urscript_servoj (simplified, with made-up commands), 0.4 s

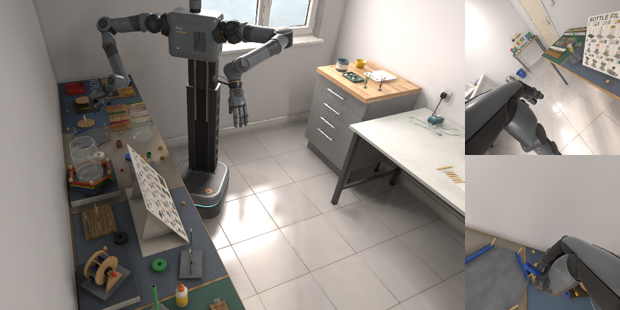R joints 7 85 -58 118 20 -82 142, 387 -490 156, 3 -14 -99, 17 -98 14, 4, tips 16 37 123, 24 58 124, 6 58 124, -14 43 57. L joints 50 91 -55 111 -122 67 -108, 544 340 343, 0 1 -100, -87 -50 0, 96, tips 17 13 122, 29 -106 123, 6 -107 125, -18 -107 121. Torso joints 842. Base. Camera 1862 572 1143, -78 -14 -61, -21 98 6
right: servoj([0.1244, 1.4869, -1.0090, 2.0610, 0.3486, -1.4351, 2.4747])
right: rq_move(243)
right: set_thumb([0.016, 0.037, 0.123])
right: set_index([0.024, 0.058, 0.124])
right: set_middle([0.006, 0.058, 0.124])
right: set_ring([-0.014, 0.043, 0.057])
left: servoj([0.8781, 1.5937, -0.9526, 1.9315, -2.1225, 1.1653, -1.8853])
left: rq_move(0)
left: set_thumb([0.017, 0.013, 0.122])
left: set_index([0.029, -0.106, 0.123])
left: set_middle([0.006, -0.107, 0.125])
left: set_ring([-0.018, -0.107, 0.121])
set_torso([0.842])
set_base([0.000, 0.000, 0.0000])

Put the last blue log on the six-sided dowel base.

right: servoj([0.1643, 1.4739, -1.0284, 2.0675, 0.2903, -1.2717, 2.2596])
right: rq_move(255)
right: set_thumb([0.022, 0.070, 0.106])
right: set_index([0.022, 0.038, 0.115])
right: set_middle([0.006, 0.041, 0.115])
right: set_ring([-0.013, 0.043, 0.057])
set_base([0.000, 0.000, -0.0002])
